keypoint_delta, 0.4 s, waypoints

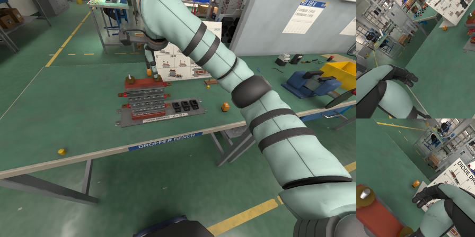R -74 216 405, 0 100 -1, -29 1 96, 60, tips 6 2 103, 20 74 105, 5 75 105. L -449 78 111, 0 100 0, 9 0 -100, 72, tips 12 3 105, 21 -82 105, 5 -82 105. Base. Camera 399, 7 75 65, 100 -9 0

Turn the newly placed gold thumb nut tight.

R506506522498502508501500499t506510501i500501500m500500500 L499501501500499505501499496t500500500i500499500m500500500 B500500500
